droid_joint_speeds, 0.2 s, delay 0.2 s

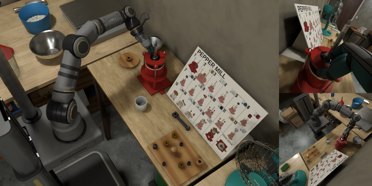R joints -45 45 -31 63 -28 86 135, 564 89 188, 35 -23 -91, -24 -96 15, 7, tips 13 25 104, 13 53 105, 5 38 53. Torso joints 572. Base. Camera -2 -683 1183, 31 49 -81, 84 -54 0

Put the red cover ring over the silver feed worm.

[-0.01, 0.01, 0.00, 0.01, 0.00, 0.00, 0.02, 1.00, 0.000, 0.000, 0.000, 0.000, 0.000, 0.000, 0.000, 0.000, 0.000, 0.000, 0.000, 0.000, 0.00]
